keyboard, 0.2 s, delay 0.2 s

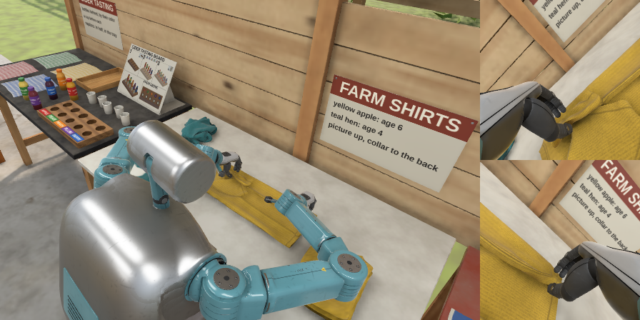R 274 865 848, 18 97 19, 65 -26 71, 24, tips 15 27 124, 21 66 125, 4 66 125. L 11 860 1063, 18 96 20, -64 27 -72, 24, tips 15 -27 124, 21 -67 125, 4 -67 125. Base. Camera 906, 3 60 80, 100 -4 0

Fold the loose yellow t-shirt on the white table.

R> a1 r10 w2 k4 j4 z11 thumb 0 -2 0 index 0 3 0 middle 0 3 0 L> d3 r8 w4 k5 j4 z11 thumb 1 2 0 index 0 -3 0 middle 0 -3 0
